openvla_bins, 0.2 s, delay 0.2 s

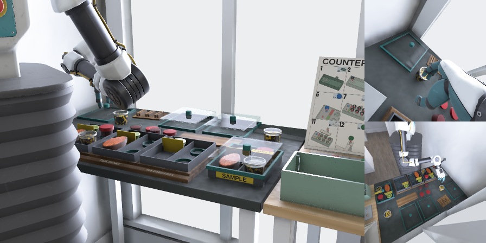R -276 -70 1438, 1 96 28, 34 -27 90, 52, tips 15 13 124, 24 80 125, 7 80 126, -10 40 66, -21 39 60. Base. Camera 439, -2 -96 -28

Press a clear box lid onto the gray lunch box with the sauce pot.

120 118 163 128 122 126 139 128 128 128 128 128 128 128 128 128 128 128 128 128 128 128 128 128 128
